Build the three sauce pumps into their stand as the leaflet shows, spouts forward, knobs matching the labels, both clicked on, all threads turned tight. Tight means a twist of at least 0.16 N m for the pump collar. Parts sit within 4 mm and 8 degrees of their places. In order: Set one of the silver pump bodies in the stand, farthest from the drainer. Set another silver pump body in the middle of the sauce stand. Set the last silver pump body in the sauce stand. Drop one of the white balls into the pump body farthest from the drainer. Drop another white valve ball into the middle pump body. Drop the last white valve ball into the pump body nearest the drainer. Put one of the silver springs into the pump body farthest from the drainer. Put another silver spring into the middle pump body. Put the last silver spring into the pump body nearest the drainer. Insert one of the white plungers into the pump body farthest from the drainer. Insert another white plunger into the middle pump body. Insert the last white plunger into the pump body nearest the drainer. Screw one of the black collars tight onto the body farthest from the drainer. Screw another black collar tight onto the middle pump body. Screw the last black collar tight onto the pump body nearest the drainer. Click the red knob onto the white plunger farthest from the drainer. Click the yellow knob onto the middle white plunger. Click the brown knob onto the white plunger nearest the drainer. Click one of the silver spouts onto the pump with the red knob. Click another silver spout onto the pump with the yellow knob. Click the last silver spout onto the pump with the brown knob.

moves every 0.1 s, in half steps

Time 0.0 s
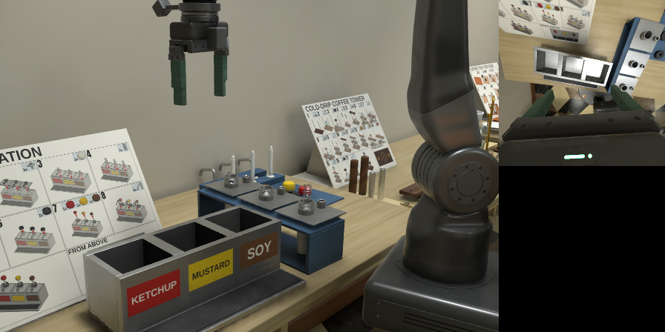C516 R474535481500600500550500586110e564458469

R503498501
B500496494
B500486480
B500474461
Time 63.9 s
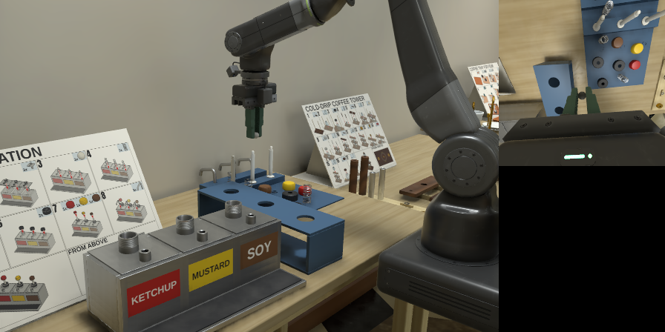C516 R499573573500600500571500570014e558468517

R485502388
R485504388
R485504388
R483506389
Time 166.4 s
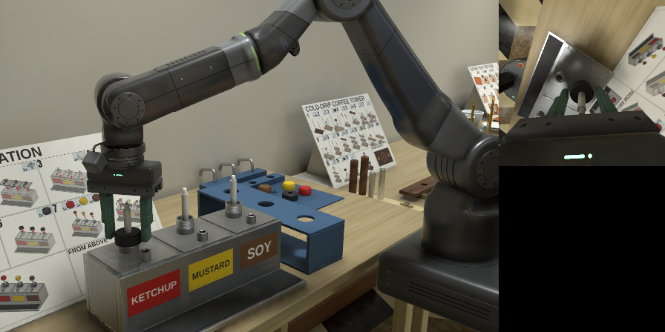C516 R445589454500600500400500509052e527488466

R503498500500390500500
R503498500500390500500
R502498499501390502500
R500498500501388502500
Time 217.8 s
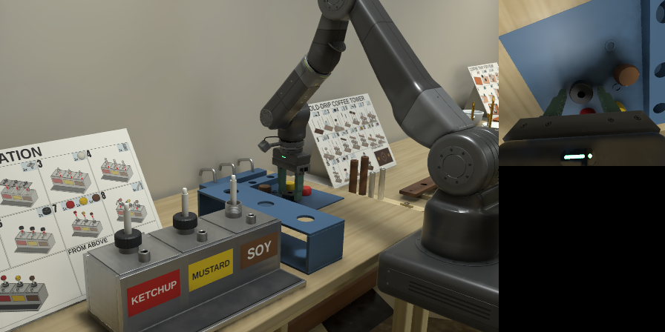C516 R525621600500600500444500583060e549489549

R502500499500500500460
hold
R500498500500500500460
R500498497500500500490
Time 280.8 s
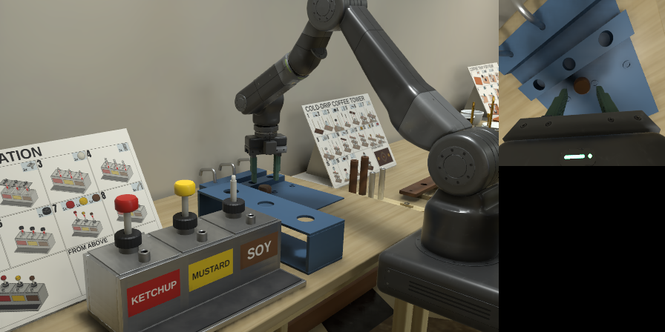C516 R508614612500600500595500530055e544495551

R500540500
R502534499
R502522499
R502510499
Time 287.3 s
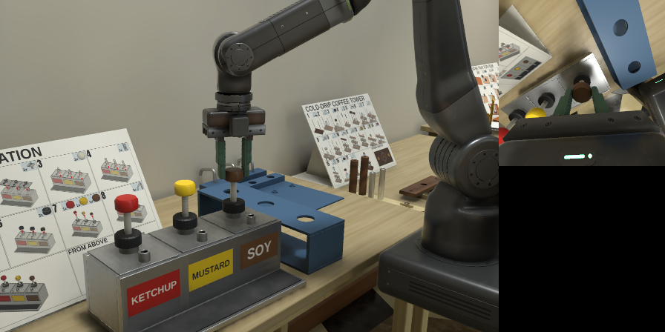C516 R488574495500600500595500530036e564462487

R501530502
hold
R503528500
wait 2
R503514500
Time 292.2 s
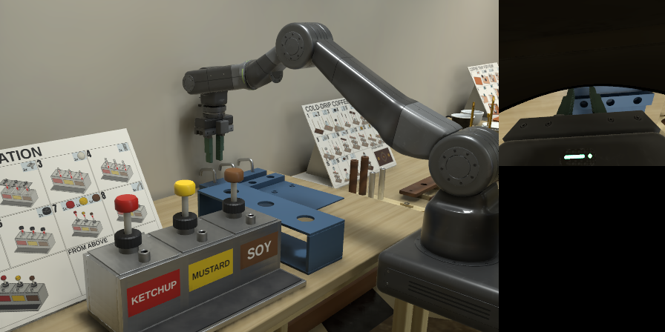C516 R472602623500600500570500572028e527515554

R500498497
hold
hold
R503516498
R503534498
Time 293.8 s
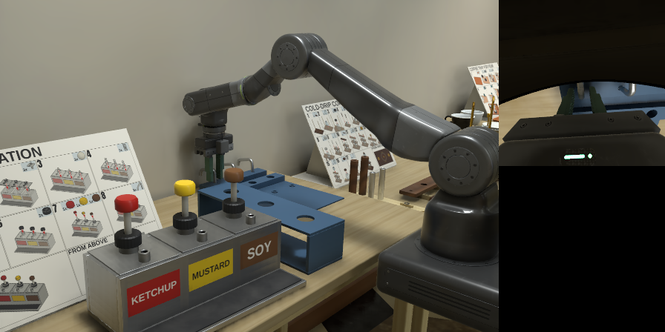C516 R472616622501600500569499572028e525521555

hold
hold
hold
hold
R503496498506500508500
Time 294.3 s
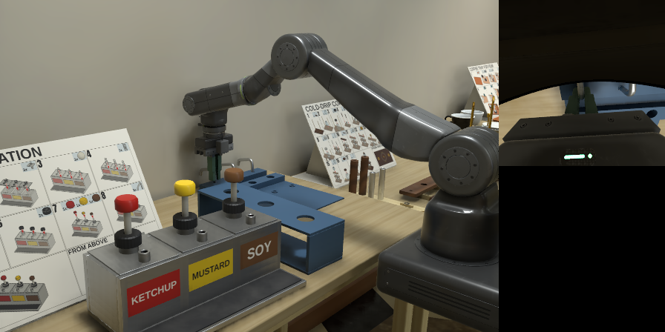C516 R472616622501600500569499572009e525521555

R505492496514500515500
R503476498
R500454497
R499426496500498500500
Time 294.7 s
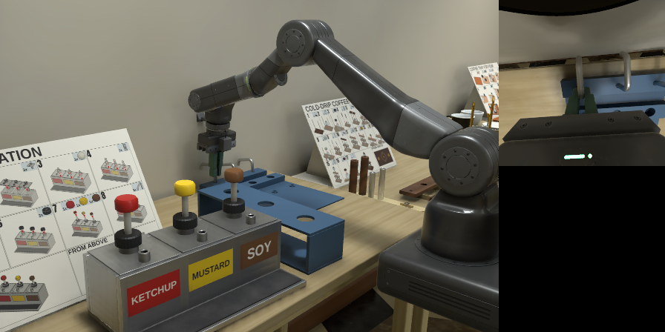C516 R472613622494600506569500572009e528513553

R500404487500494500500
R498408454500478500500
R492426420500458500500
R489438403500448500500
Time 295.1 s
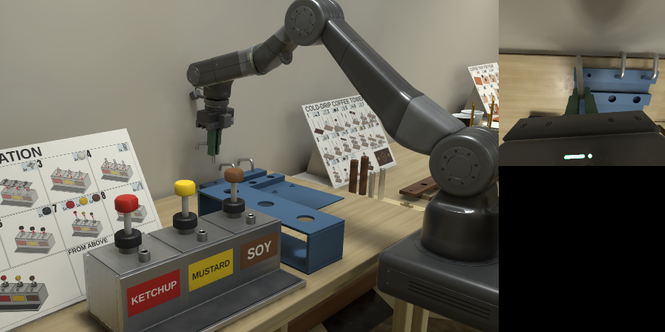C516 R471594613493600506556499583009e532500545

R488446398500444500500
R488452396499444498500
R490452394499444498500
R489454393500444500500
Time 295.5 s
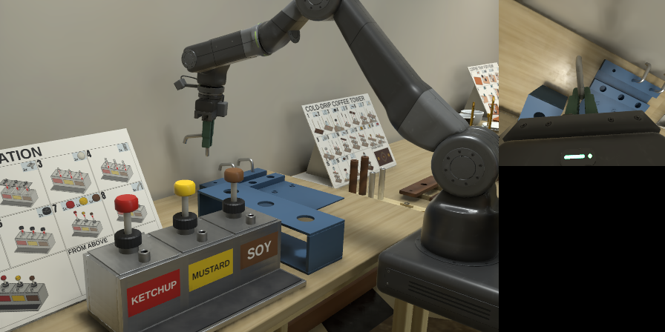C516 R468584594492600503523499597009e536488531

R489454393498442501500
R489456393497442500500
R490458394499442498500
R490460394500442500500
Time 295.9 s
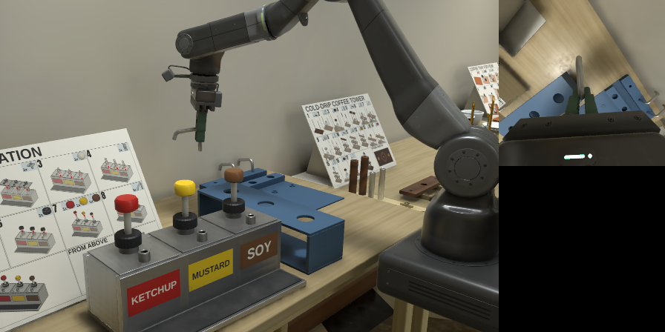C516 R465574568492600498474500597009e540479519

R489460393500442500500
R489460393500442500500
R490462392500442500500
R490462392497442500500
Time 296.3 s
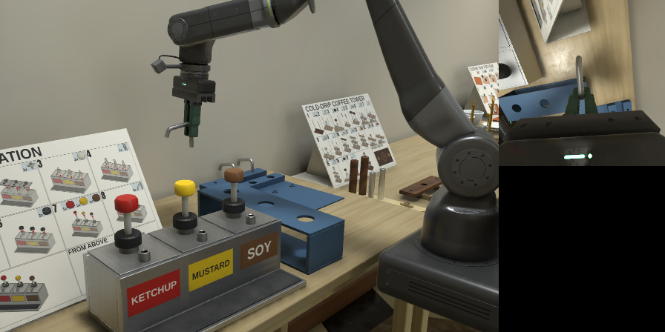C516 R463566548493600496440499580009e544474508

R490464392497442500500
R491464393500442500500
R491466393500440500500
R490466392500440500500
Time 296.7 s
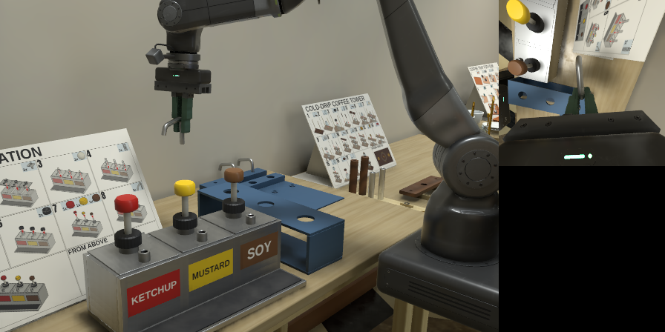C516 R460559524496600493412500547009e546471498

R490468392499440498500
R492470390497442500500
R492472390498442501500
R492472390498440501500
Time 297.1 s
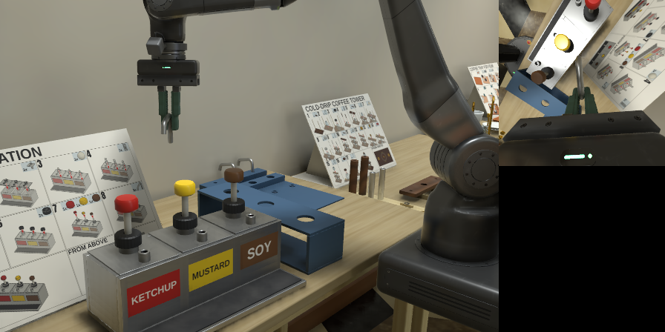C516 R457552498500600492400500498009e546471489

R492474390500440500500
R492478390500440500500
R492482390500440500500
R492486390497440500500
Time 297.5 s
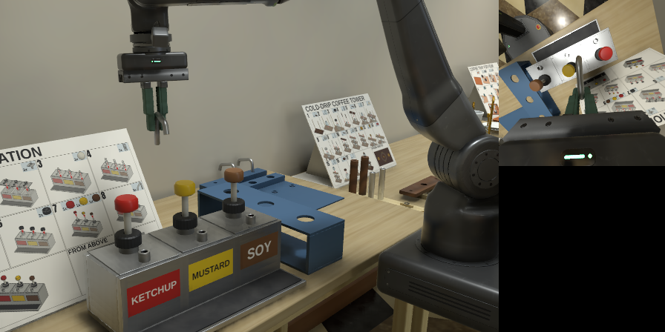C516 R455548477504600493409500459009e544473480

R492494390497446500500
R492506390500466500500
R495526398
R500558427
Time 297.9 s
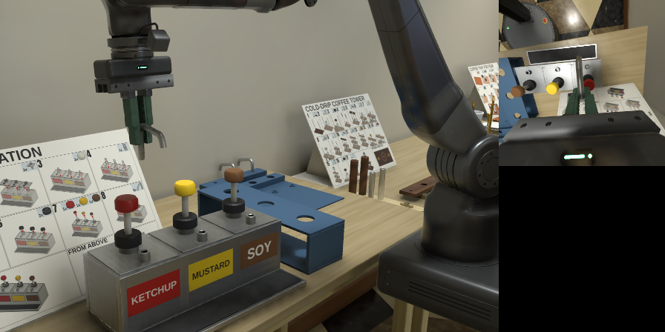C516 R453548453506600495426501432009e540477469

R504588459
R507606482
R508604494
R508582497
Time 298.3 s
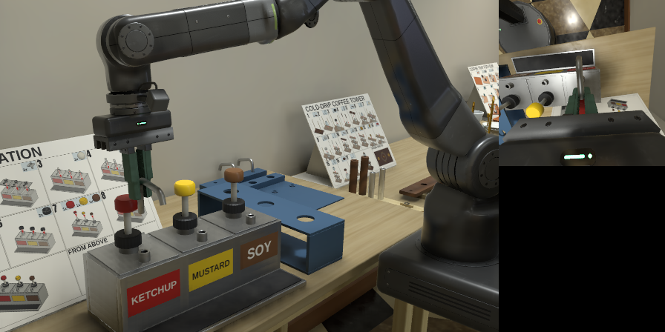C516 R453570444506600494426501433009e536481465

R506554498
R504526499
hold
hold
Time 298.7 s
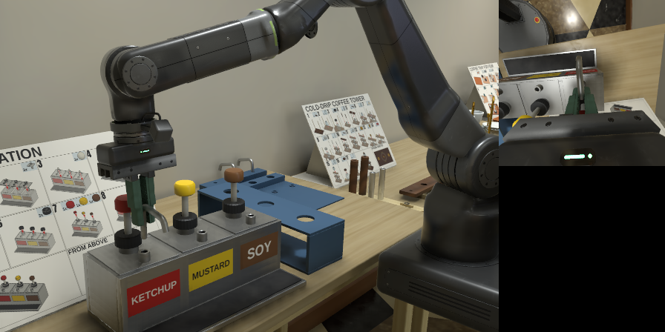C516 R454578444506600494426501433009e535483464

hold
hold
R501498502
R502498503
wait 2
R501498502
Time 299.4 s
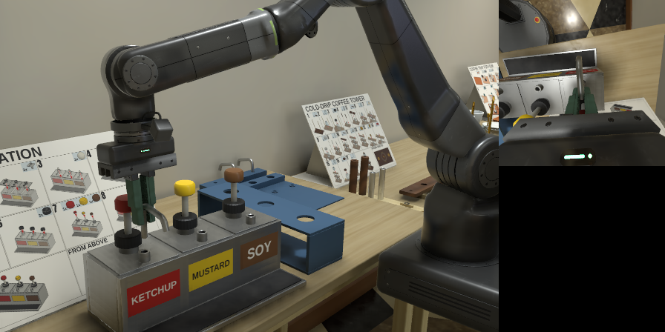C516 R454578444506600494426501433009e535483464

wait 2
R501500502
R500506503498500501500
R500516503
R501526502
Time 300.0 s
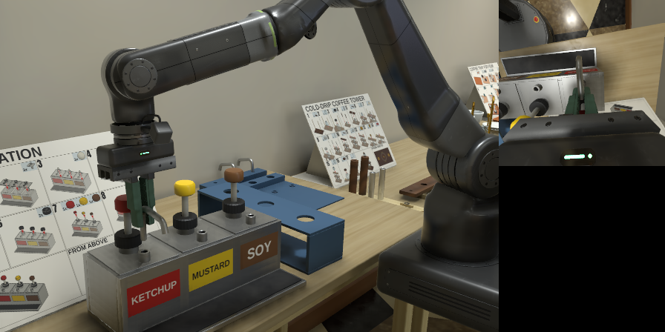C516 R454580445506600494426500433009e534483465

R503528500
R503526500
R503522500
R501522502
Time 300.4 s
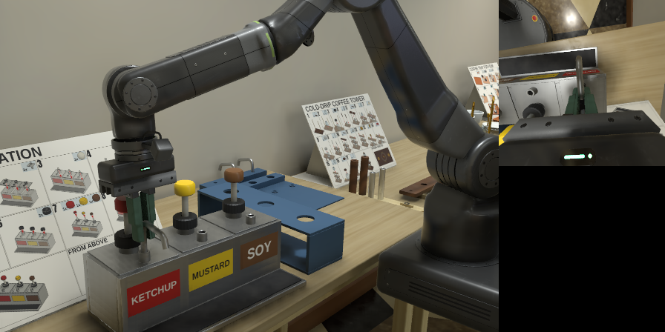C516 R454585445506600494426500433009e532485464

R501520502
R501520502
R503522500
R503528500
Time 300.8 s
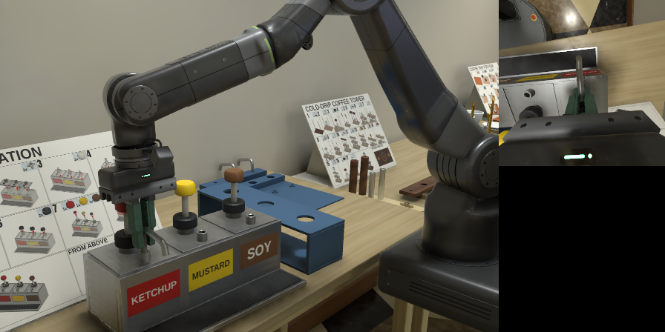C516 R454588445505600494426500433009e531486463

R503530500
hold
hold
R503516500
R503504500500500500517
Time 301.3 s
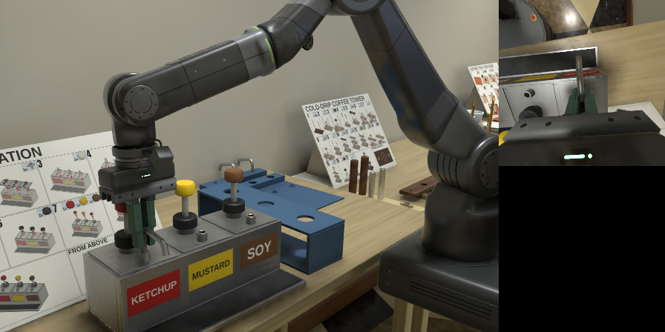C516 R454588445505600493426500433009e531486463

R503502500
R503500500
hold
R502496503500500500500
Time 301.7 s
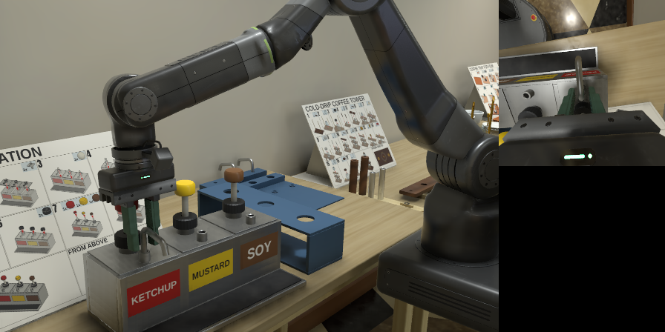C516 R454588444506600494426500433026e531486463

hold
hold
hold
R503482500
R503458500
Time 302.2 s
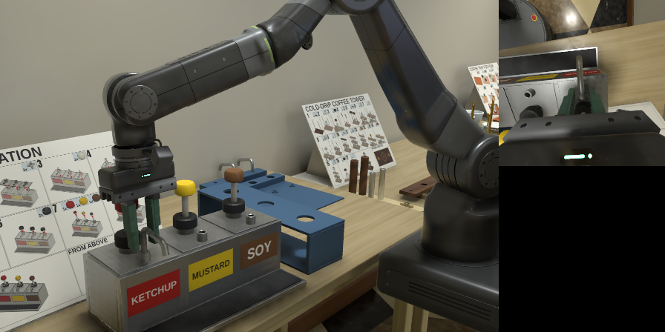C516 R454587445506600494426500433026e532485464

R502426499
R502406503500502500500
R505402524500512500500
R509412548500524500500
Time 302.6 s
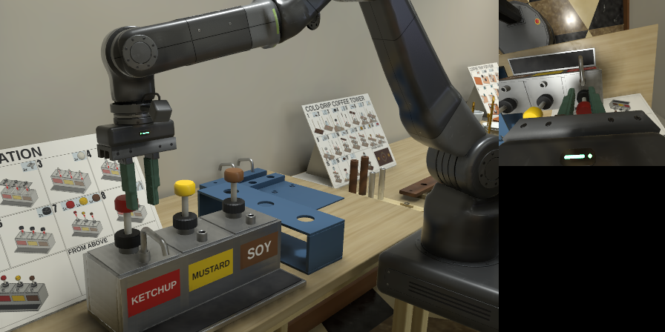C516 R454569446505600493424500436026e537480467

R514438577500538500500
R517466598501548502503
R519486607503552500500
R520496608502554499500
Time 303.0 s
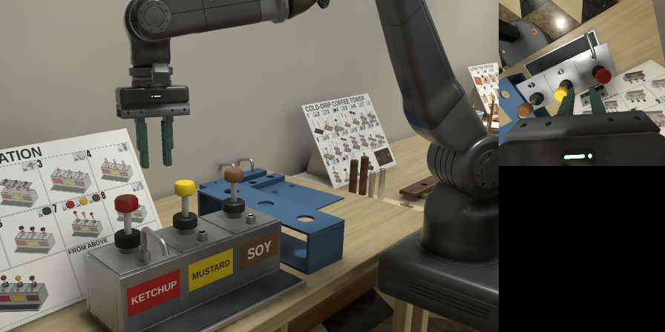C516 R457560463503600493409499459027e544473476

R520504608502554499500
R518508609503554500500
R518510609503554500500
R520514608503554500500
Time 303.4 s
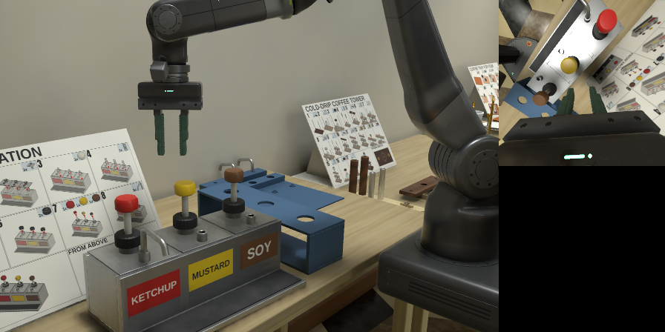C516 R461562489500600493400500504029e547470486

R520516608503554500500
R518518607503552500500
R518520607502552499500
R520522605502554499500
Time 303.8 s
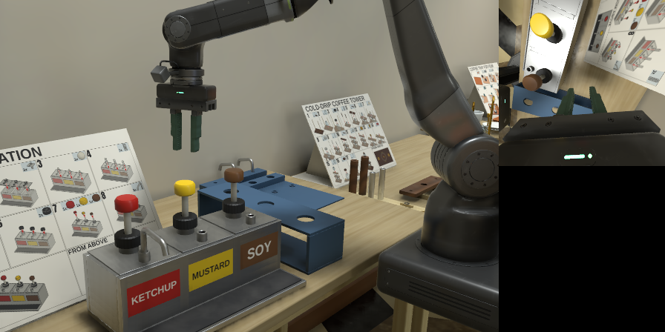C516 R464566512498600495409500542029e548470494

R521524607502554499500
R521524607503552500500
R519524607503552500500
R520524605502552499500
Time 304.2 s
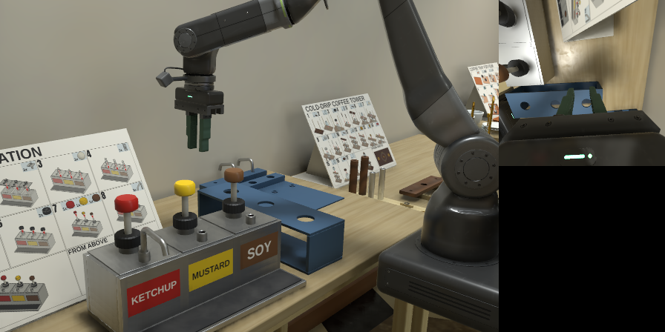C516 R468571535496600497433500574029e546471503

R520526605502552499500
R520526605502552499500
R519526604502552499500
R519526604502552499500
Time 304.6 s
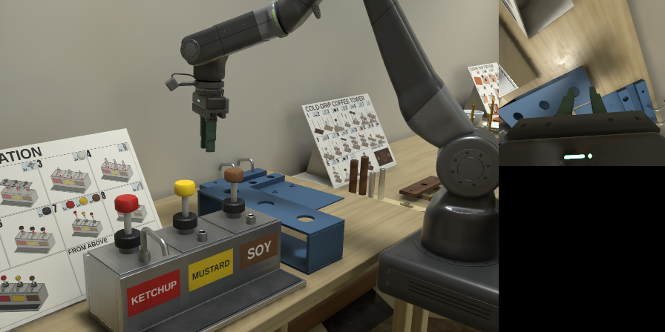C516 R472577558497600499467500594029e543476514

R522528604502552499500
R522530604502552499500
R519530604502552499500
R519530604502552499500
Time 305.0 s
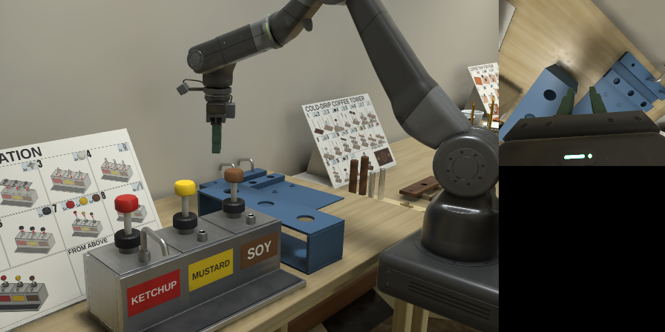C516 R476584581498600500506500600029e539482526

R520530603500552500500
R520530603499550498500
R520532603500550497500
R518532602502552499500
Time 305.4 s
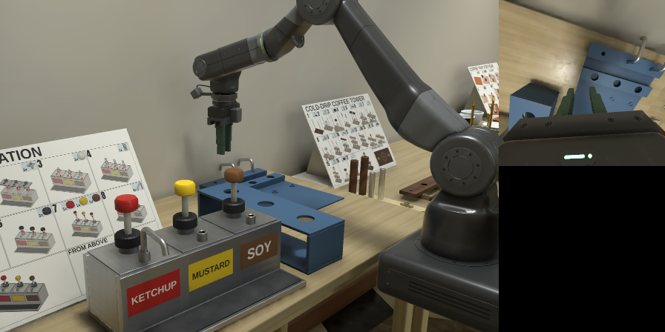C516 R480591603500600500543500590029e536493540

R519532601500552500500
R519532601500546500500
R518534599500528500500
R516532593
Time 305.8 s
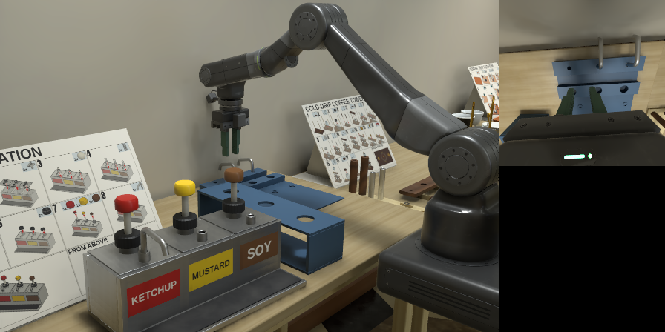C516 R484598625500600500569500572029e534507555

R514524575
R509516548
R504506522503500500500
hold
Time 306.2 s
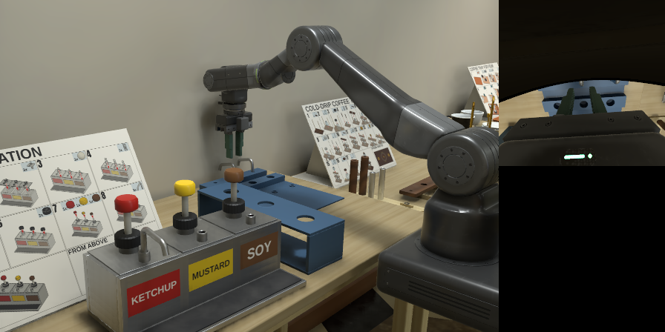C516 R486603637500600500569500572029e534517562

hold
R500498497500500500500
hold
R502500499
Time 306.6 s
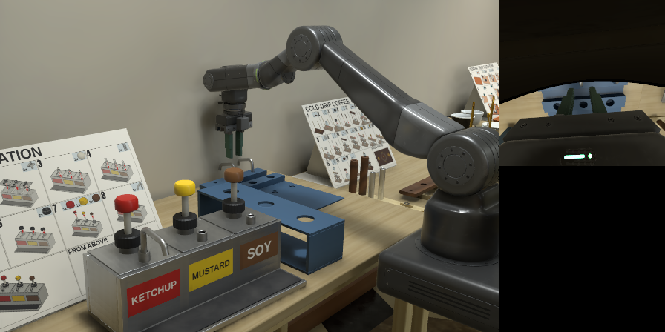C516 R486602637500600500569500572029e534517562

R502514496
R502532496
R500550497
R500556497
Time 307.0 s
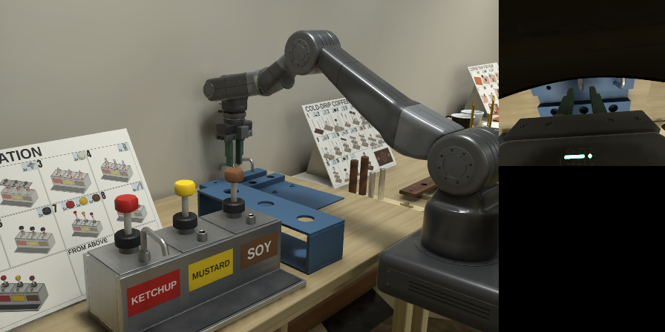C516 R486611637500600500569500572029e533519563

R500546497
R500528497500500500500
R502512499
hold
